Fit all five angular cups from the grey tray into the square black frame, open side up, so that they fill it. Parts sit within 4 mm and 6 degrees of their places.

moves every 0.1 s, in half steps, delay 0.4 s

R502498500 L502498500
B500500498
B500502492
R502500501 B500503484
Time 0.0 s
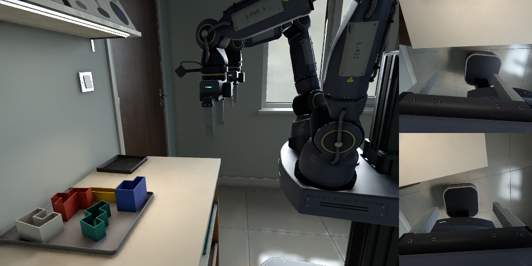C516 R534534480500600500529500596110e604456510 L511538396500600500529500596110e578457362

B500505475
B501506467
B501508459
B501510451
B501511445
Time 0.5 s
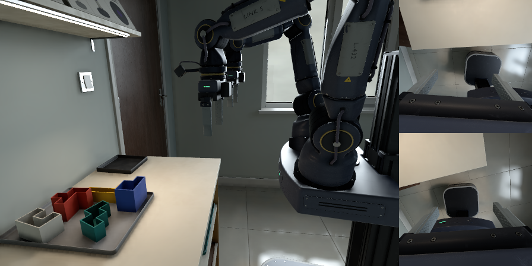C516 R535534481500600500530500595110e606456509 L511538397500600500530500595110e577457362

B501512438
B502513433
B502514427
L502500500 B502515424
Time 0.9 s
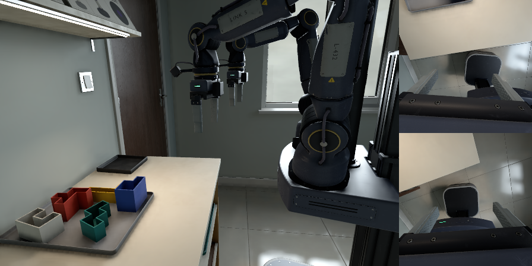C516 R540534487500600500541500591110e613457507 L506538407500600500541500591110e568457364

B502516418
B502516417
B502516413
B502517413
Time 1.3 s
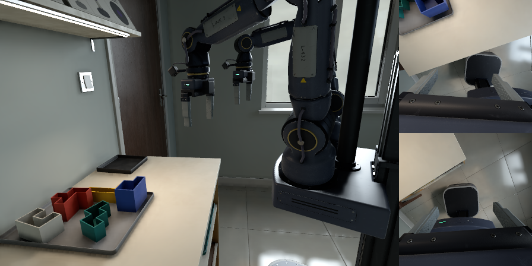C516 R549534496500600500557500582110e625456502 L500538423500600500558500582110e553457370

B502518411
B502517413
B502516415
B502516416
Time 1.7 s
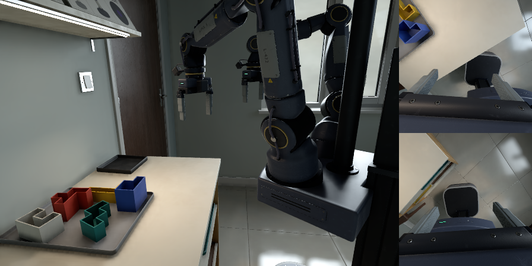C516 R562534504500600500575500566110e638457492 L498538445500600500575500566110e537457381

B502516418
B502515422
B502514427
B502513433
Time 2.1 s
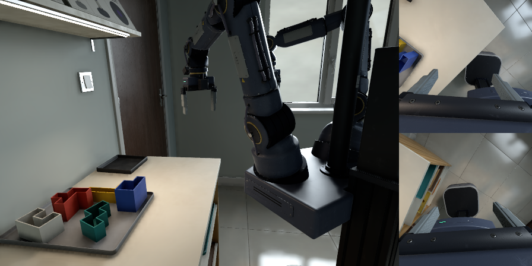C516 R579534509500600500589500545110e648456478 L502538468500600500589500545110e523457396

B501512438
B501511443
B501510450
B501508460
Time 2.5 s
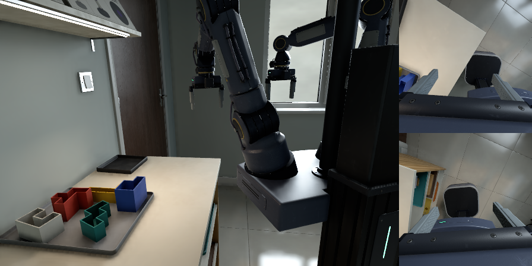C516 R592534510500600500597500526110e655456464 L509538485500600500597500526110e514457412

B501507466
B500505475
B500503482
B500501492
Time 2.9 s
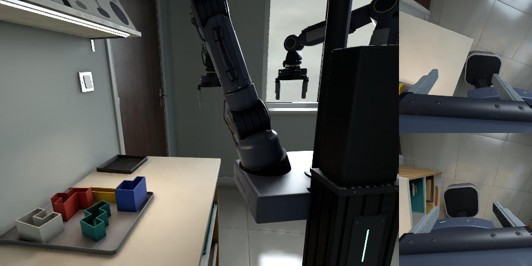C516 R605534508500600500600500508110e657456453 L518538499500600500600500508110e510457425

hold
hold
hold
L490498486500496500500
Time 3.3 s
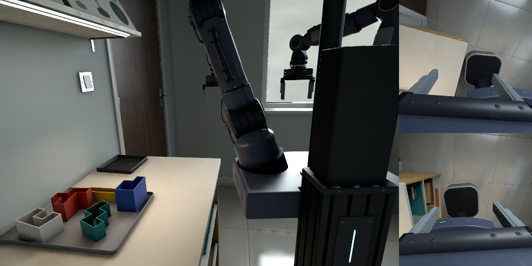C516 R610534507500600500600500500110e658456448 L523538505500600500600500500110e509457431

L476500471500490500500
L454500447500480500500
L437500429500472500500
L427500419500468500500
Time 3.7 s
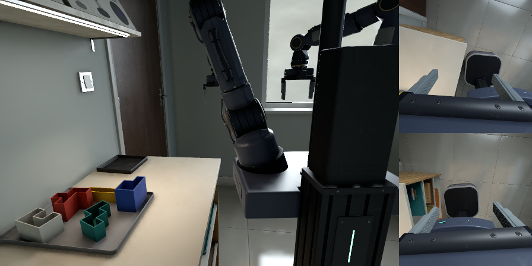C516 R610534507500600500600500499110e658456448 L523538505500600500600500499110e509457431

L424502416500466500500
L424502416500466502500
L423500414500466502500
L423500412500466500500
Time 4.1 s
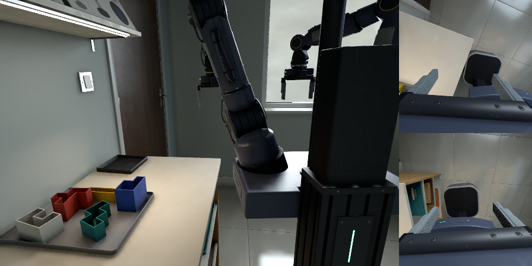C516 R610534507500600500600500499110e658456448 L515538496500600500599500512110e509458421

L423500414498468500500
L424500416498466500500
L424500418499466502500
L424500418499468502500
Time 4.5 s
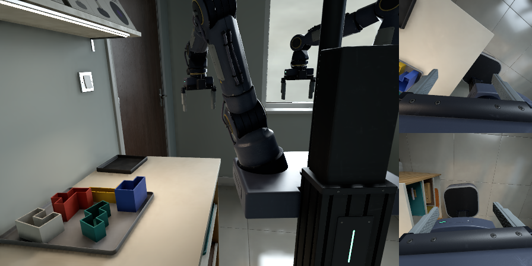C516 R610534507500600500600500499110e658457448 L499538479500600501593500535110e513460404

L422500416499468502500
L422500416500466500500
L421502414500466500500
L424502416500468502500
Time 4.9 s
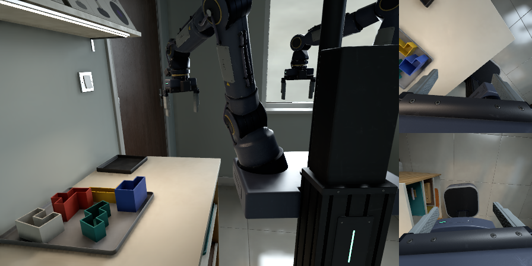C516 R610534507500600500600500499110e658457448 L483539462500600500582500557110e520462395

L424500416499466502500
L424500418498466500500e481492525
L422500418498466500500
L420500417499468502500
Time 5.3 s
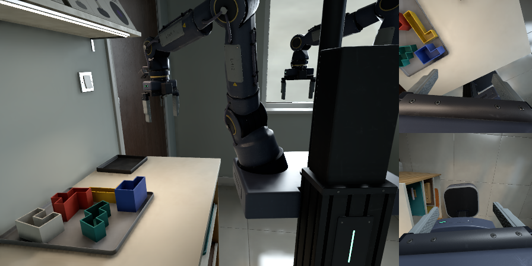C516 R610534507500600500600500499110e658457448 L469539447501600500569499573110e524461395

L422500418499468502500
L427500423500468502500e449500543
L433500430500472502500e447512519
L447500443499478502500
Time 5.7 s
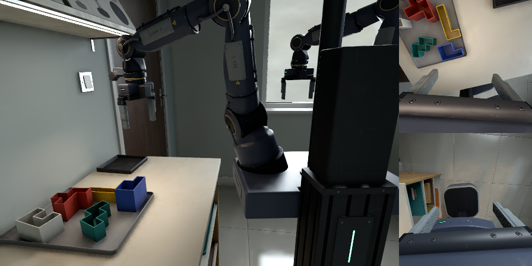C516 R610534507500600500600500499110e658456448 L451540427501600500547499589110e521460400

L461500458498484500500
L478498479500490500500
L492500492
hold
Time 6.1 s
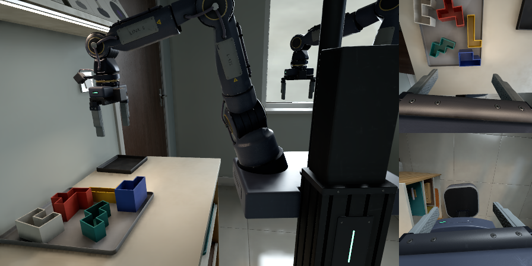C516 R610534507500600500600500499110e658456448 L438540413500600501528499596110e511460407

hold
hold
hold
L502496501
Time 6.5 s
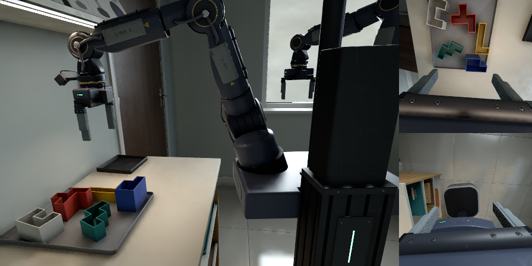C516 R610534507500600500600500499110e658457448 L430540405501600501518499598110e506463404

L504494501
hold
hold
hold
L502510508500500500460
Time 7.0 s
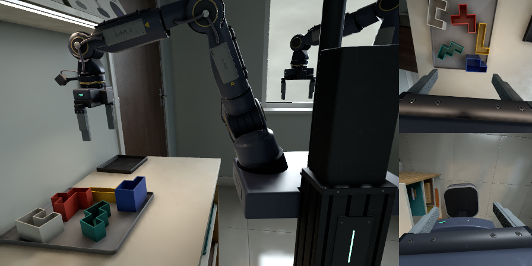C516 R610534507500600500600500499110e658457448 L430540406500600500518500598110e506463404

L502526518500500500460
L502552534500500500460
L503570545
L503582555500498502460
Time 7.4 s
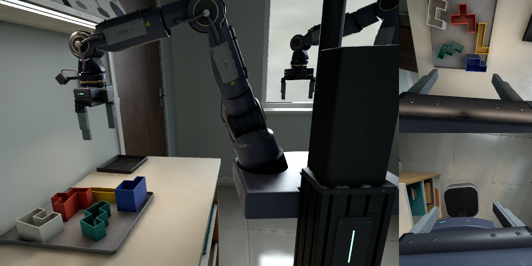C516 R610534507500600500600500499110e658457448 L430540406500600500518500598110e507463404

L502586557499498502460
L502586557500500502460
L504586557500500500460
L503584555500498500471
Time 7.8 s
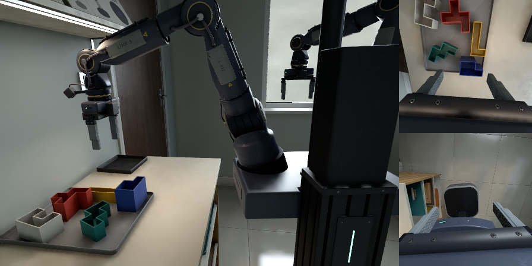C516 R610534507500600500600500499110e658457448 L431552413501600500518500598082e504465404

L503580555
L502562541
L502540526
L503516512
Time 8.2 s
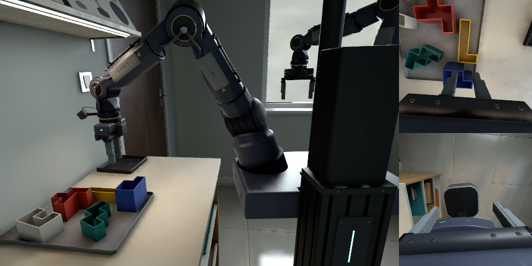C516 R610534507500600500600500499110e658457448 L431570425500600500517500599024e495470402

hold
hold
hold
L500508498
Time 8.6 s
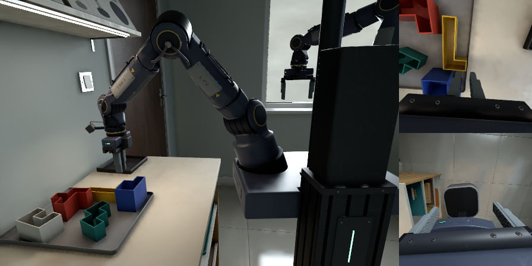C516 R610534507500600500600500499110e658457448 L431582433500600500516500599017e486477402

L500520498
L500536498
L500552498
L502560500
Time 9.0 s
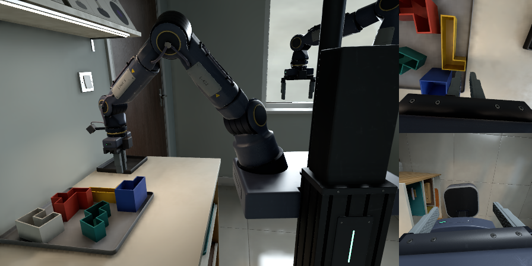C516 R610534507500600500600500499110e658457448 L431582433500600500516500599017e486477402

L502558500
L504544499
L504528499
L502512500
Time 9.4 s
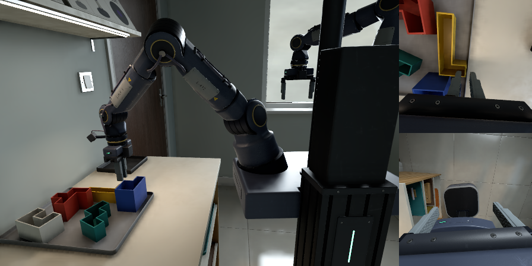C516 R610534507500600500600500499110e658457448 L430591433500600500516500599017e482481400

hold
hold
L501498498500500500483
hold
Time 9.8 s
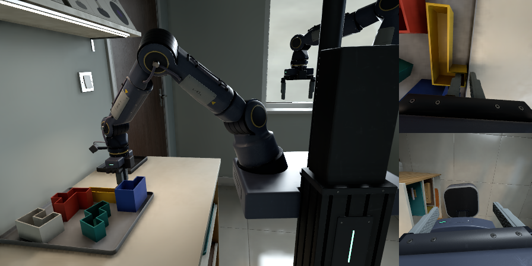C516 R610534507500600500600500499110e658457448 L431600433500600500516500599017e477487399

hold
hold
hold
hold
L502486500
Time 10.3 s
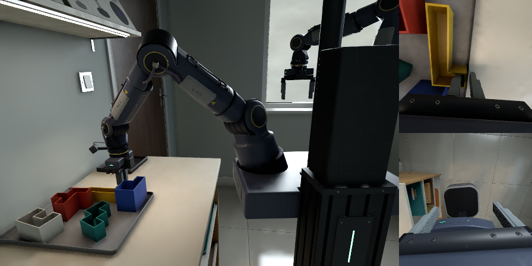C516 R610534507500600500600500499110e658457448 L431600433500600500517500599010e477487399

L502470500
L502442500
L502422500e538452513
L502412500
L502414500500502500500
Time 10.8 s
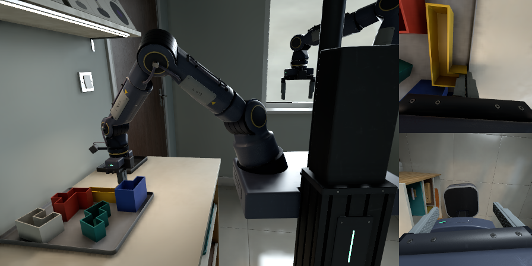C516 R610534507500600500600500499110e658457448 L431599433500600500516500599002e477487399

L501432498500514500500
L500456498500528500500
L500478500500546500500
L502494500500562500500
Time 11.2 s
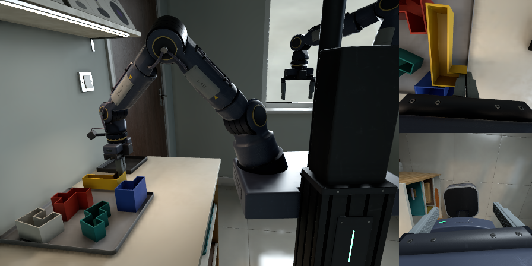C516 R610534507500600500600500499110e658457448 L431585433500600500517500599002e484478402

L502498500500578500500
L502498500500588500500
L502498500500584500500
L500498500500574500500
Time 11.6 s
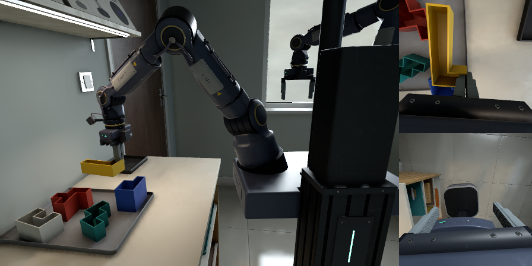C516 R610534507500600500600500499110e658457448 L431575433500600500535500594002e489475401

L495498512500556502500
L486498528500542502500
L473498556500536500500
L458498578500534500500
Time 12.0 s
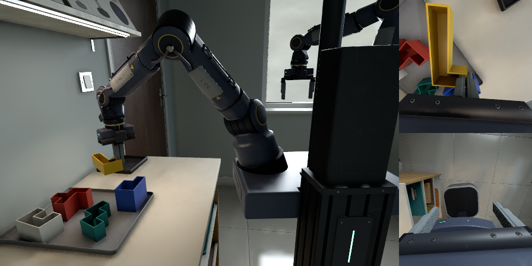C516 R610534507500600500600500499110e658457448 L431575433500600500580500559002e488479395

L451500592500532500500
L448498597500534502500
L448498597500534502500
L448498597500534502500
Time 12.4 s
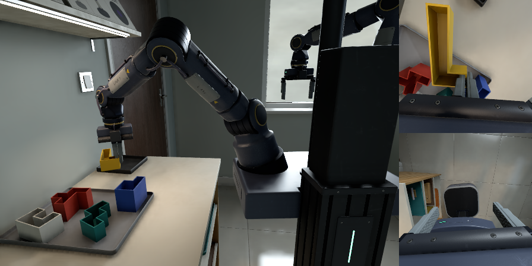C516 R610534507500600500600500499110e658457448 L428575437500600500595500532002e483484395

L446504598500534502500
L446512598500532502500
L450532591500526502500
L457550583500520502500
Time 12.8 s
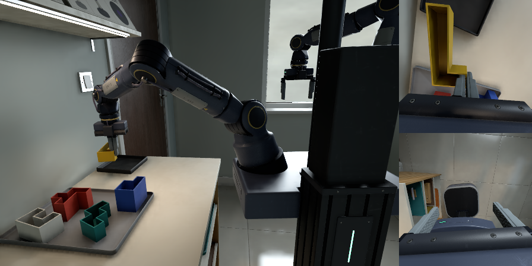C516 R610534507500600500600500499110e658457448 L417575458501600500600499505002e469494405

L469562557500512502500
L481564533
L492550510
L498530500
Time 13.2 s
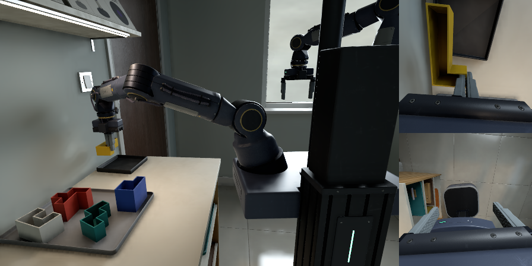C516 R610534507500600500600500499110e658457448 L406578478501600500598499483002e459508423

L501512498
hold
hold
hold
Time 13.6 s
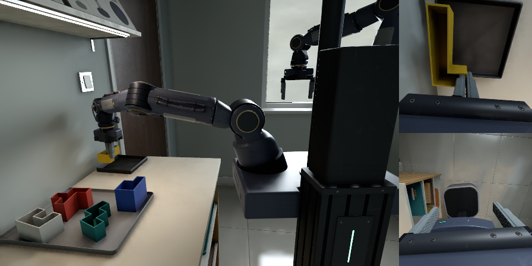C516 R610534507500600500600500499110e658457448 L401591487501600500597499477002e455520433

hold
hold
L501498498
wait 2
L501504496
L501510494501500498500
L501514496
L501514498
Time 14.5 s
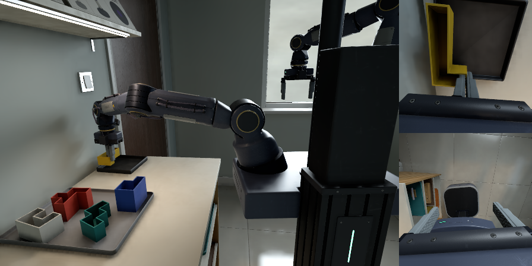C516 R610534507500600500600500499110e658457448 L401593487500600500597500478002e455520432

L500516498500502502500
L497518495
L499514494
L501510496
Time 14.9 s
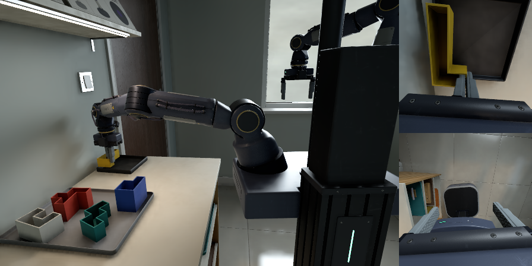C516 R610534507500600500600500499110e658457448 L400595486502600500597499478002e455522432

L501504498
hold
hold
L501498498500500500512
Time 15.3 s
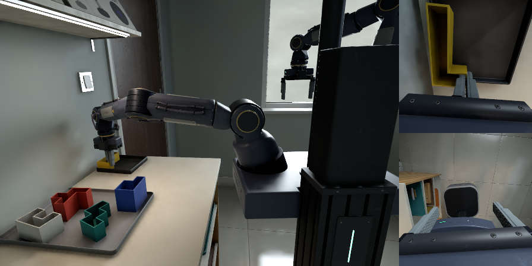C516 R610534507500600500600500499110e658457448 L400599486501600501597499477002e455524432

hold
hold
hold
L502498500
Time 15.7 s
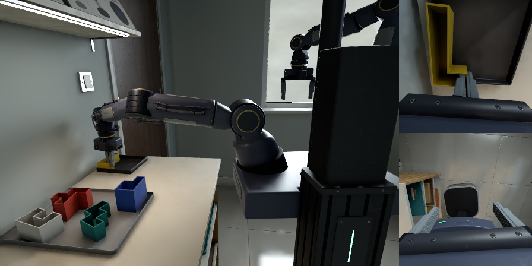C516 R610534507500600500600500499110e658457448 L400600486501600500597499477002e454524432

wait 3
L501482498
L501466498
L501440494
L501424485500498500540
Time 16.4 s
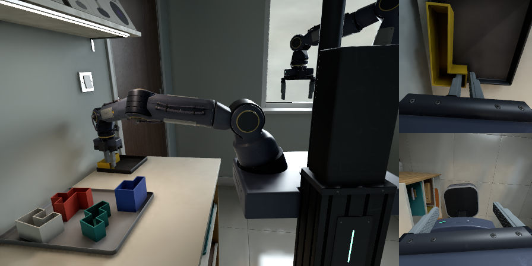C516 R610534507500600500600500499110e658457448 L400600486501600500597499477014e454525432

L499430461500496500540e509454477
L498454435500496500540
L494476409500494500540
L493490397500494500540
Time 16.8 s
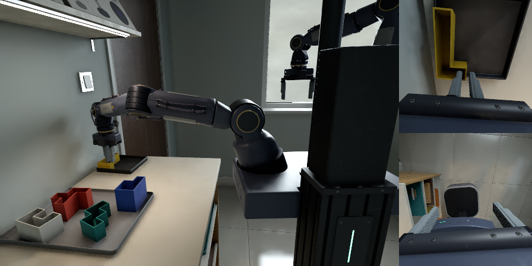C516 R610534507500600500600500499110e658457448 L400592486501600500597500477014e455521432

L491498389500494500500
L493498386500494500500
L493496386500494500500
L494496390500492500500
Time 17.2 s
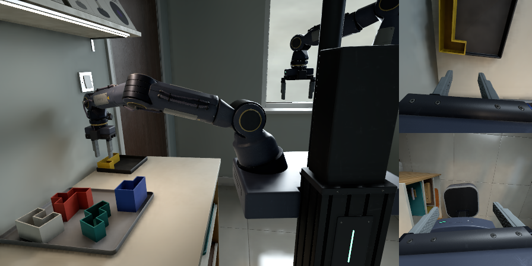C516 R610534507500600500600500499110e658457448 L399584472500600500598500481054e457513423

L492498391500492500500
L492500391500494500500
L491500389500494500500
L492498391500494500500
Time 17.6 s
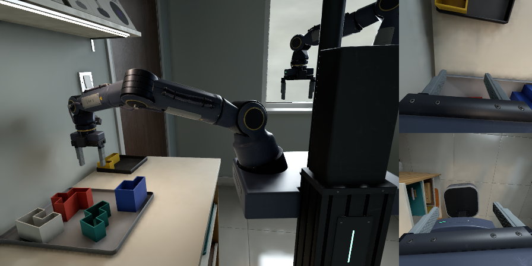C516 R610534507500600500600500499110e658457448 L397583449500600500599500485077e461510409

L493498395498492500500
L495498402
L496498427500496500500
L498498449500496500500
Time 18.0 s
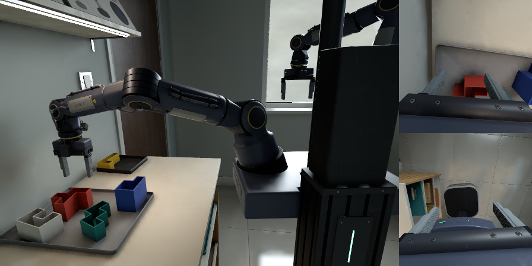C516 R610534507500600500600500499110e658457448 L394584426500600500599500490077e465509398

L499498478
hold
L502498500
hold
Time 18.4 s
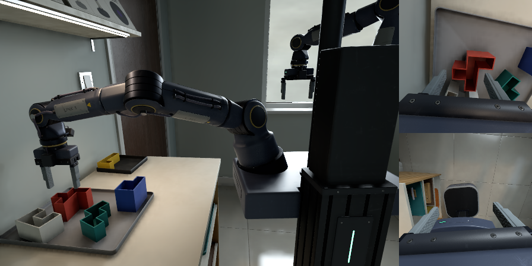C516 R610534507500600500600500499110e658457448 L393584409500600500600500493077e468511391

hold
hold
hold
L502498501
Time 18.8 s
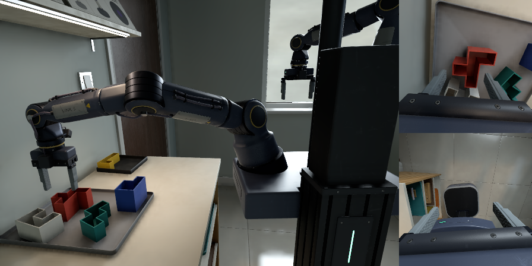C516 R610534507500600500600500499110e658457448 L393584407500600500600500494077e468511390

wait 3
L502504500
L502512501
L502526501
L502536500
L502540500
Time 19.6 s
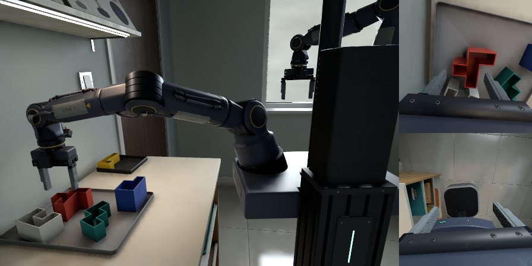C516 R610534507500600500600500499110e658457448 L393583407500600500600500494077e468511390

L502540500
L502528500
L502518500
hold
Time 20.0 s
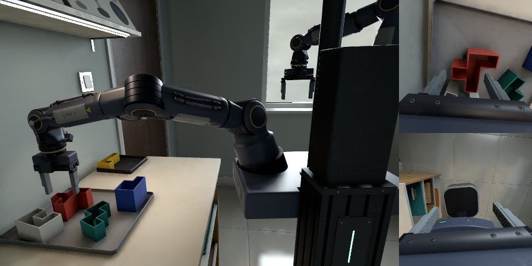C516 R610534507500600500600500499110e658457448 L393587407500600500600500494077e468514390

hold
L502498500
L502498500500500500471
hold
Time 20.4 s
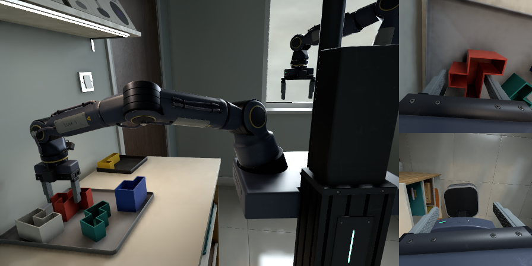C516 R610534507500600500600500499110e658457448 L393595407500600500600500494077e467517389

hold
hold
hold
hold
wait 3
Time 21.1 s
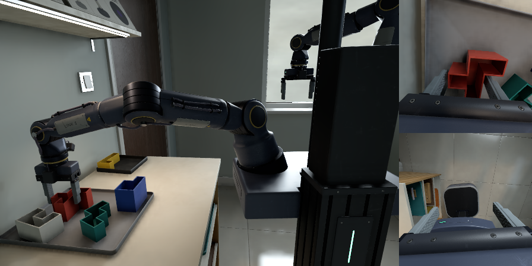C516 R610534507500600500600500499110e658457448 L393595407500600500600500494067e467517389

hold
L502484500
L502468500e505478505
L502440500
L502422500
L503422505500498500500
L505438513500492500500
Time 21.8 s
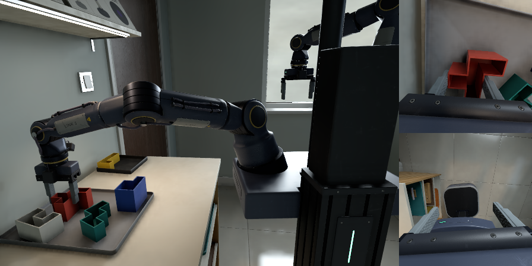C516 R610534507500600500600500499110e658457448 L393595407500600500600500494062e467517389

L506466533500484500500
L509484553500474500500
L513496569500466500500
L515496577500462500500
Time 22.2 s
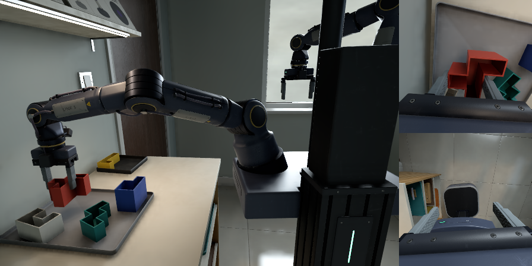C516 R610534507500600500600500499110e658456448 L393581407500600500600500494062e469509391

L516496583502460500500
L514498581502462500500
L513498579500462500500
L514498581500460500500
